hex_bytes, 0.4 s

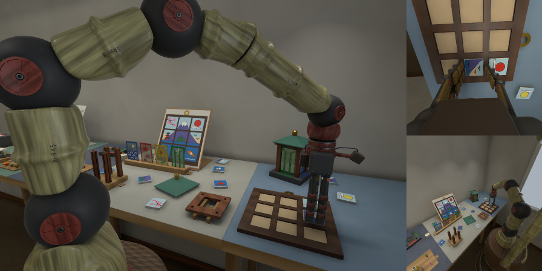R 308 347 523, 1 100 1, 40 -1 92, 56. Base. Camera 1210, 0 24 97, 100 2 0

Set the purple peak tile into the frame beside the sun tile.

9B599C5AA68C706A9E8D8800800800
